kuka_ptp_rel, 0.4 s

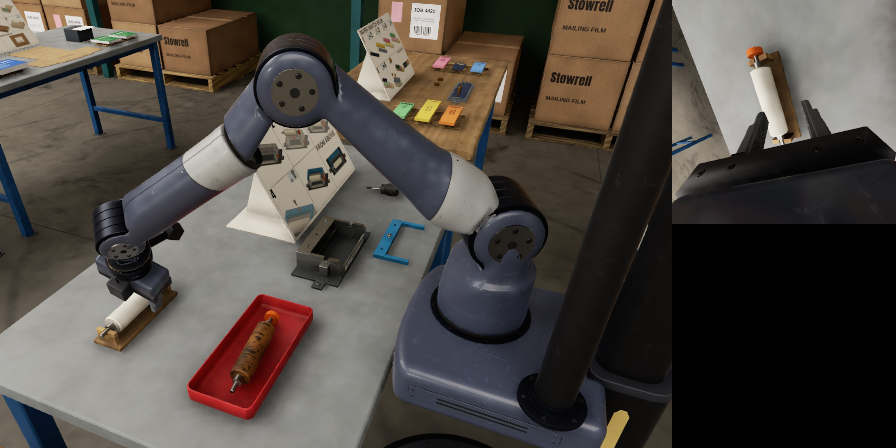R joints -25 59 66 -31 51 -45, 630 174 81, 30 -29 -91, -95 -3 -31, 50. Torso joints 589. Base. Camera 47 678 684, 32 -78 -54, -92 -38 1

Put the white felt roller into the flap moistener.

PTP_REL {A1 0.38, A2 3.22, A3 -5.73, A4 -0.70, A5 3.17, A6 -0.31}
